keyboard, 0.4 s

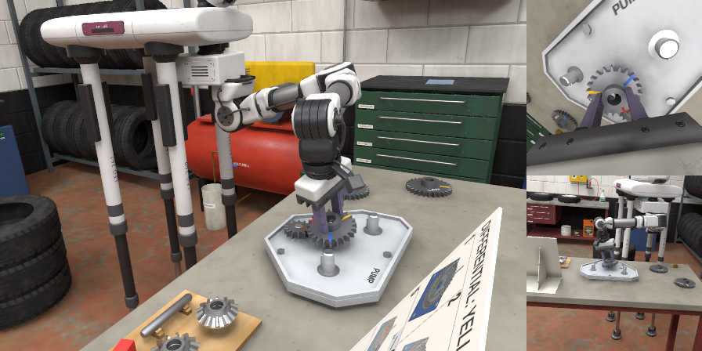R 118 354 694, 17 96 24, -71 29 -65, 38. Base. Camera 429, -1 34 94, 100 4 0

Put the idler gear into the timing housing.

> d1 r3 w1 k3 j2 x10
